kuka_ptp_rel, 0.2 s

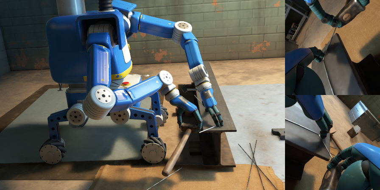R joints 0 57 -34 134 6 -86 78, 410 -280 214, 2 -5 -100, 91 -42 4, 56, tips 13 12 124, 25 77 125, -1 89 126. L joints 77 14 -98 78 50 -29 23, 522 -175 192, 24 4 -97, -22 98 -1, 96, tips 15 38 105, 21 -131 105, 4 -132 107. Torso joints 20. Base. Camera 379 -1467 784, -12 94 -33, 99 10 -8

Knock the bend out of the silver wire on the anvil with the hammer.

R: PTP_REL {A1 -0.01, A2 2.36, A3 1.40, A4 -1.72, A5 2.80, A6 4.30, A7 -2.35}
R: GRIP(41.3)
L: SET_middle({middle_x 0.0, middle_y 0.1, middle_z 1.1})
